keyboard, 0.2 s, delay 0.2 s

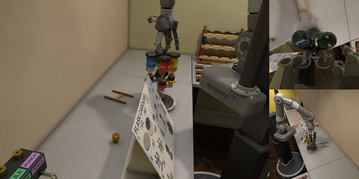R 160 327 1066, 2 100 2, 64 -3 77, 25, tips 0 -26 175, 30 94 176, 0 23 178, -30 95 176. Base. Camera 660, 2 47 88, 100 -3 0

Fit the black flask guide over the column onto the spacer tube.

> f9 x15
